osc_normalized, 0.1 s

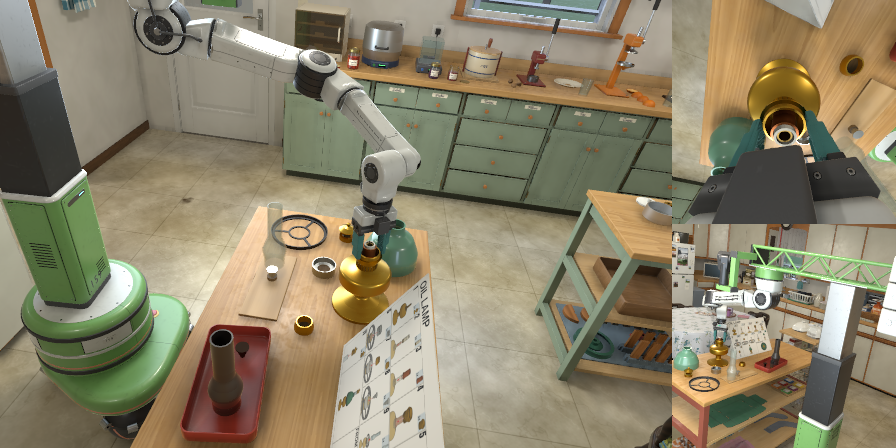R 875 -230 185, 0 0 -100, -88 -47 0, 59. Base. Camera 782 -1098 840, 0 83 -56, 99 6 9

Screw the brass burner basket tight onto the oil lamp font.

[0.000, 0.000, 0.000, 0.000, 0.000, 0.000, -0.58, 0.000, 0.000, 0.000]
